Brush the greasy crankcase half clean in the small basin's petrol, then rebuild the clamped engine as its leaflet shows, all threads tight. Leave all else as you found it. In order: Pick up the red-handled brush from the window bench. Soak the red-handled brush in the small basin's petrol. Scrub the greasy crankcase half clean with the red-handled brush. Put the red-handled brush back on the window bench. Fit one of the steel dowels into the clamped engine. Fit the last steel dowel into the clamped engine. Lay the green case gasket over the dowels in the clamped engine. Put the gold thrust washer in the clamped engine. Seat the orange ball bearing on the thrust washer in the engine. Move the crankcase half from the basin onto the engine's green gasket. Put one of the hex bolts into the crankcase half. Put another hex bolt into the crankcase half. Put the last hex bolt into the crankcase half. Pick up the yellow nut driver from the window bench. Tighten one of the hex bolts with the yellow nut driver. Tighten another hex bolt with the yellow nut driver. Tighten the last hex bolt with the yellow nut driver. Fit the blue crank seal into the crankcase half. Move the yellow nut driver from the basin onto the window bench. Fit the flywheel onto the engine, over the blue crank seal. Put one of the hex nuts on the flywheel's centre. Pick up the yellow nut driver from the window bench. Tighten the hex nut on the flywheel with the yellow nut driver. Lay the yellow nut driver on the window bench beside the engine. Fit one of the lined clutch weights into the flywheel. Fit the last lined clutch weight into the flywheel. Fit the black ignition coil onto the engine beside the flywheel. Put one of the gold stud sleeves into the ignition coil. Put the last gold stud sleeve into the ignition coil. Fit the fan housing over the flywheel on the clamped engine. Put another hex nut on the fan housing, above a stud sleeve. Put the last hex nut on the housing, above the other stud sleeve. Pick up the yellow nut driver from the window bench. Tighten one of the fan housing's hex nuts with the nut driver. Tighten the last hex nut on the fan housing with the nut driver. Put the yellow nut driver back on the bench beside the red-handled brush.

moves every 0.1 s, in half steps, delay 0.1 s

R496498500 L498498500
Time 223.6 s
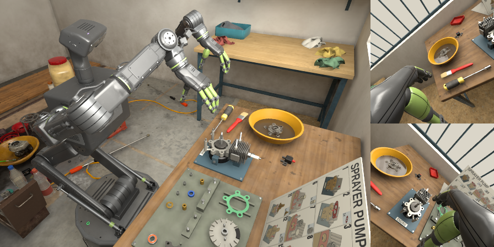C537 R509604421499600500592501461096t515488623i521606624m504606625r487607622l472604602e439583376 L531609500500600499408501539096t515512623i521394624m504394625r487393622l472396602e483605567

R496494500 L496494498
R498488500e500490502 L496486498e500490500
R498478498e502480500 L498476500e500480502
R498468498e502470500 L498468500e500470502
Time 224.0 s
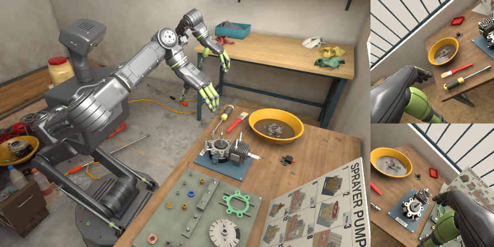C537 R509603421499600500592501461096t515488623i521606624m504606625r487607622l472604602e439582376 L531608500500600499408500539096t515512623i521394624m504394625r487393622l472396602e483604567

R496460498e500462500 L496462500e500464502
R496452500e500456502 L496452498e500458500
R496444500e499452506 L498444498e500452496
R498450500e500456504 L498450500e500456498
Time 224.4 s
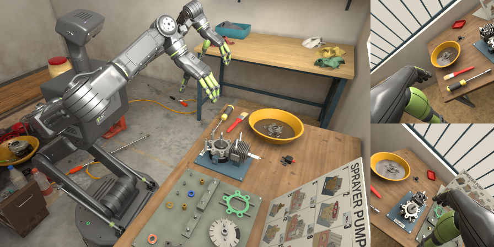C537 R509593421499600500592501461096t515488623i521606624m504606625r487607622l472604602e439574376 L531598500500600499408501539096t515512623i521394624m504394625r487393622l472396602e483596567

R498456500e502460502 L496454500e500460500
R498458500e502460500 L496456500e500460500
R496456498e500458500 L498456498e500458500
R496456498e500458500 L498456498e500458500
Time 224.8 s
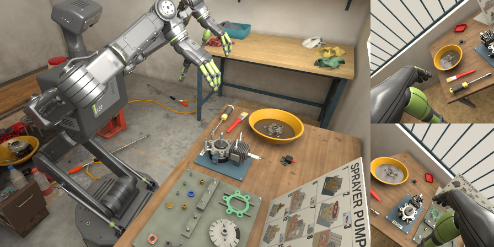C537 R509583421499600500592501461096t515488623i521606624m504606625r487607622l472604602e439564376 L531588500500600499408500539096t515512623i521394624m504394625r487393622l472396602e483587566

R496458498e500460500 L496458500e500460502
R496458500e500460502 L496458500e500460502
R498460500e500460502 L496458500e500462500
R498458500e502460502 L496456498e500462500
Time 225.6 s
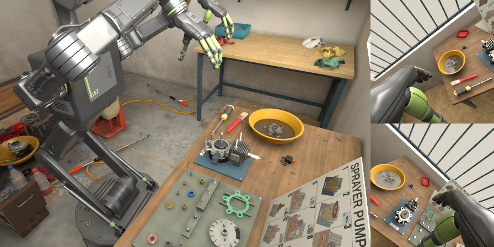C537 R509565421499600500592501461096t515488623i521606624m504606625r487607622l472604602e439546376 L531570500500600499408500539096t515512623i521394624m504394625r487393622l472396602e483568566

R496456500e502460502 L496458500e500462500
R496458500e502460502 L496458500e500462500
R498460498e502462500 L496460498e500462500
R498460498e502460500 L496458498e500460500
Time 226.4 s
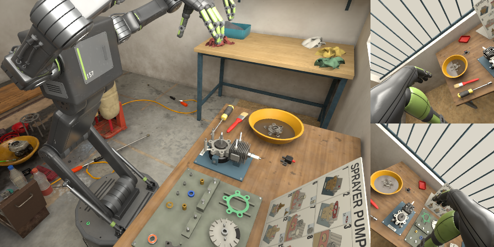C537 R509548421499600500592501461096t515488623i521606624m504606625r487607622l472604602e439528376 L531553500500600499408500539096t515512623i521394624m504394625r487393622l472396602e483551567

R496492498 Le500494500
L496496498
hold
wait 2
B501500499
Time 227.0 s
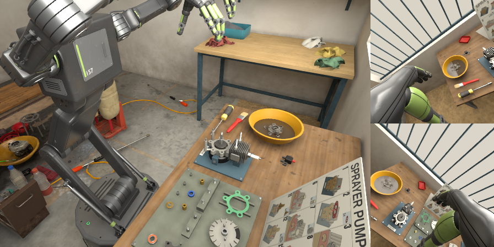C537 R509547421499600500592501461096t515488623i521606624m504606625r487607622l472604602e439525375 L531552500500600499408500539096t515512623i521394624m504394625r487393622l472396602e483548567

B508502496
B519506491
B531510486
B540512482
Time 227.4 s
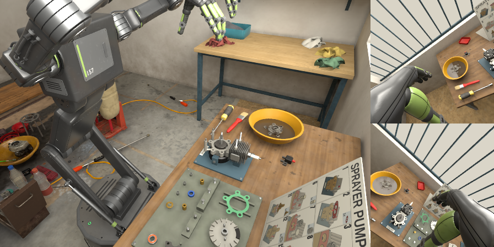C537 R511546419500600500591500460096t515488623i521606624m504606625r487607622l472604602e442525375 L533551498501600499408501540096t515512623i521394624m504394625r487393622l472396602e488548565

B545513480
B545514480
B541513481
B534510484
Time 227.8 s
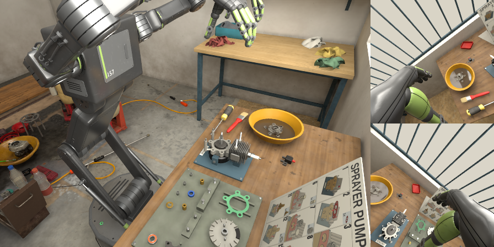C537 R531548410498600500589501454096t515488623i521606624m504606625r487607622l472604602e456526370 L558553487500600499411500545096t515512623i521394624m504394625r487393622l472396602e513548557

B523506489
B510503495
hold
hold
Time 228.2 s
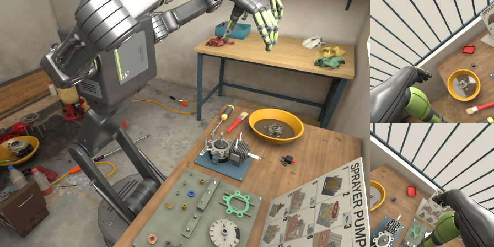C537 R539548403498600500587501451096t515488623i521606624m504606625r487607622l472604602e463525366 L569553480500600500413500549096t515512623i521394624m504394625r487393622l472396602e527548552

hold
hold
hold
hold
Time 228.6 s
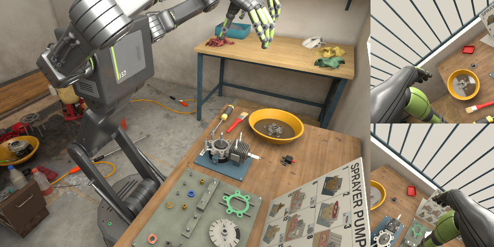C537 R537547404499600500587501451096t515488623i521606624m504606625r487607622l472604602e463525366 L567552481500600499412501548096t515512623i521394624m504394625r487393622l472396602e527548552

hold
hold
hold
R496498500
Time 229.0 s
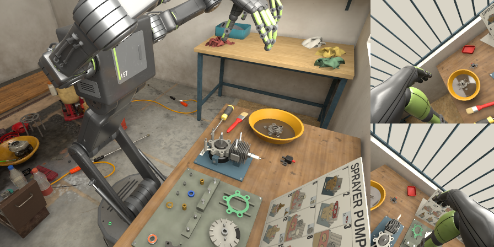C537 R538547404499600500587501451096t515488623i521606624m504606625r487607622l472604602e463525366 L568552480500600499413500548096t515512623i521394624m504394625r487393622l472396602e527548552

hold
Li501500500m501500500r500516501l500505502
Li502500500r500543492l502529507
Li502500500m502500500r502561465l506557491
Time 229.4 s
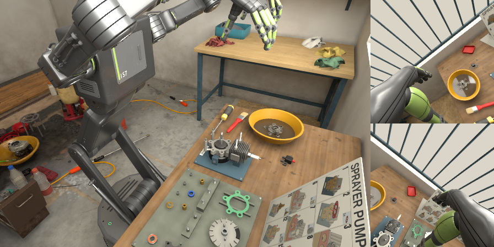C537 R538547404499600500587501451096t515488623i521606624m504606625r487607622l472604602e463525366 L568552480500600499413500548096t515512623i521394624m504394625r488398622l472397603e527548552

Lr503545448l507557463
Ll504530455
Ll500506469
Ll500498489
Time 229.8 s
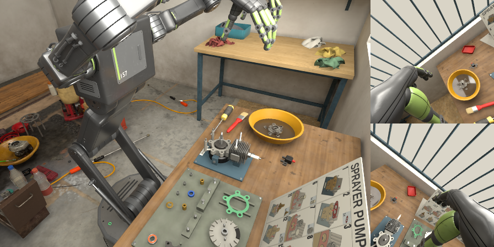C537 R538547404499600500587501451096t515488623i521606624m504606625r487607622l472604602e463525366 L568552481500600499413500548096t515512623i523394624m506394625r490460573l479463572e527548552

L496500498t500497501i500504501m500504500r500500496l501499496
L487518489t500488501i500515501m500512500
L474542475500502500500m500512500
L463562464500504500500t500488500i501511500m500512500
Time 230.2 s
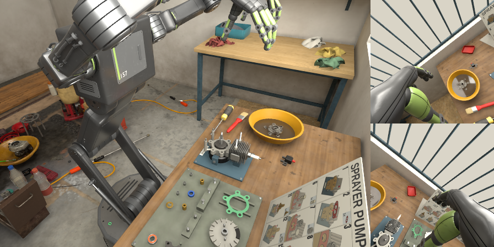C537 R538547404499600500587501451096t515488623i521606624m504606625r487607622l472604602e463525366 L567554480500600499413501549092t515507624i523402626m506399625r490460567l479461560e527549552

L458574456500504498500t500489500i501511500m500512500
L457582453498504498500t500487500i500511500m500512500
L455584453498504500500t500487500i500511500m500512500
L458584458500504500500t500489500i500512500m500512500
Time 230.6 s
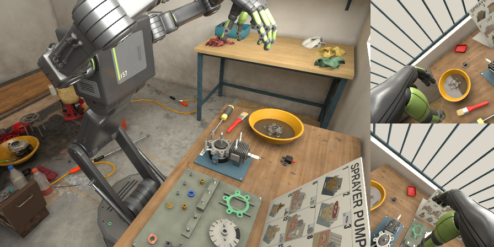C537 R538547404499600500587501451096t515488623i521606624m504606625r487607622l472604602e463525366 L559570470501600499414502551060t515491624i524418626m506416625r490460566l479461560e528553553

L462586462500506500500t500490500i500505500m500510500e506514497
L467592468t500498500i500505500m500505500
L473594473498504500500t500497500m500503500
L476598477498504500500t500499500
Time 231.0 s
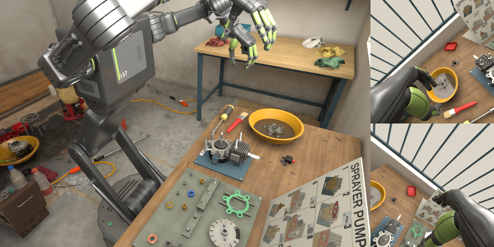C537 R538547404499600500587501451096t515488623i521606624m504606625r487607622l472604602e463525366 L552588463501600499416502554037t515480624i524427626m506428625r490460566l479461560e529557552

L480598482498504498500t500491499i499505499m500505499r500499498l500500499
L484598484498504498500t500498500i500500499m501500500r500499500l500501500
L485600486500504498500i500499500m500499500
L487600491500506498500r500500501
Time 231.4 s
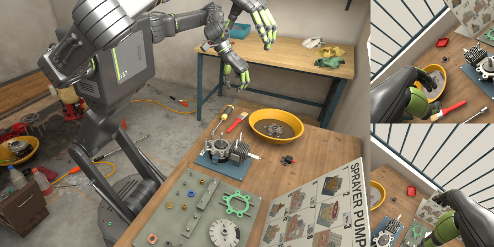C537 R538547404499600500587501451096t515488623i521606624m504606625r487607622l472604602e463525366 L548613458502600498418503557028t515475624i523432625m506432625r490460565l479461559e531565550

L491600493e505536492
L494600495498504500500l500499500e503536490
L494600495498504500500e503540488
L494588497e503538488
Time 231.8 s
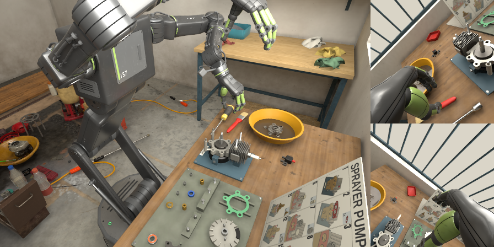C537 R538547404499600500587501451096t515488623i521606624m504606625r487607622l472604602e463525366 L546636456502600498420503560032t515477624i524430625m506430625r490460566l479461560e533574547

L496566500498502498500e501528490
L498538500e499520494
L498512500e500506498
Le500502498
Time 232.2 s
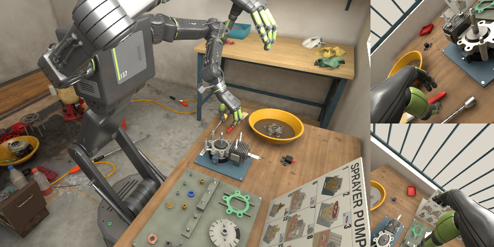C537 R538547404499600500587501451096t515488623i521606624m504606625r487607622l472604602e463525366 L546652456503600497421504561032t515477624i524430625m506430625r490460566l479461560e533581545

hold
hold
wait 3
L496494500
hold
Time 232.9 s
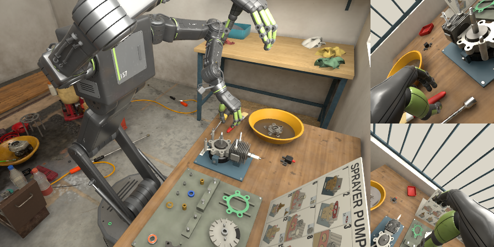C537 R538547404499600500587501451096t515488623i521606624m504606625r487607622l472604602e463526366 L546652455503600497421504561032t515477624i524430625m506430625r490460566l479461560e533581545

hold
hold
L504520496
L511538493
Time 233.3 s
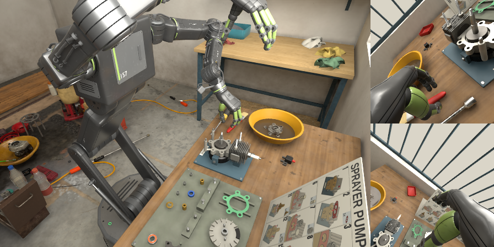C537 R538547404499600500587501451096t515488623i521606624m504606625r487607622l472604602e463526366 L546652455503600497421504561032t515477624i524430625m506430625r490460566l479461560e533581545

L509540493
L504532496
L500518498
hold
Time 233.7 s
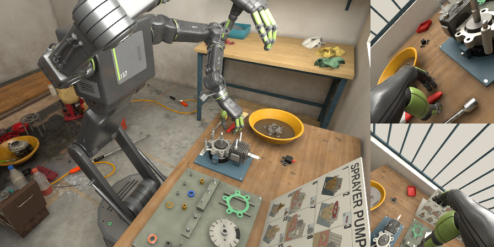C537 R538547404499600500587501451096t515488623i521606624m504606625r487607622l472604602e463526366 L548659454503600497421504561033t515478624i524430625m506430625r490460566l479461560e533585543

L498508502
Lt501499500
hold
L498504500
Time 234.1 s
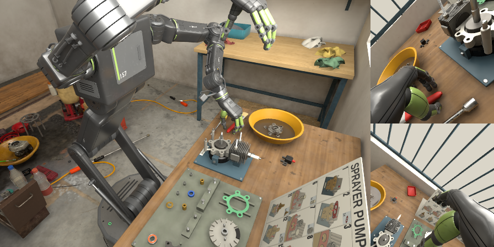C537 R538547404499600500587501451096t515488623i521606624m504606625r487607622l472604602e463526366 L548659454503600497421504561032t514477624i524430625m506430625r490460566l479461560e534585543

L498500500500498498500
hold
hold
L496500500
Lt501498500
